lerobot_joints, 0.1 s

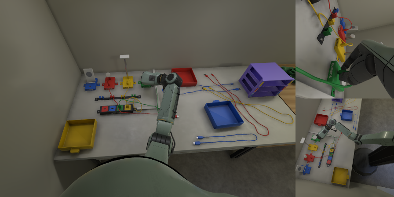R joints 33 31 77 55 -78 -106, 751 -215 50, 66 -10 -75, 38 90 21, 0, tips 17 42 150, 22 70 152, 9 53 78, -14 51 69. Torso joints 547. Base. Head -17 51. Camera 101 -22 721, 60 -18 -78, -29 -96 0
{"j1.pos": 32.6, "j2.pos": 31.2, "j3.pos": 77.4, "j4.pos": 54.6, "j5.pos": -77.7, "j6.pos": -106.5, "grip.pos": 0, "thumb_x.pos": 17.0, "thumb_y.pos": 42.4, "thumb_z.pos": 149.7, "index_x.pos": 21.6, "index_y.pos": 69.9, "index_z.pos": 151.9, "middle_x.pos": 8.5, "middle_y.pos": 53.5, "middle_z.pos": 77.6, "ring_x.pos": -13.7, "ring_y.pos": 50.8, "ring_z.pos": 68.9, "t1.pos": 546.6, "forward.pos": 0.0, "left.pos": 0.0, "turn_left.pos": 0.0, "pan.pos": -17.1, "tilt.pos": 51.5}

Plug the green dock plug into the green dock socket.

{"j1.pos": 32.0, "j2.pos": 36.4, "j3.pos": 71.0, "j4.pos": 52.4, "j5.pos": -83.2, "j6.pos": -106.1, "grip.pos": 0, "thumb_x.pos": 20.0, "thumb_y.pos": 54.5, "thumb_z.pos": 146.7, "index_x.pos": 23.6, "index_y.pos": 56.9, "index_z.pos": 147.9, "middle_x.pos": 8.5, "middle_y.pos": 53.4, "middle_z.pos": 77.1, "ring_x.pos": -13.7, "ring_y.pos": 51.6, "ring_z.pos": 67.5, "t1.pos": 546.4, "forward.pos": 0.0, "left.pos": 0.0, "turn_left.pos": 0.0, "pan.pos": -16.9, "tilt.pos": 51.5}
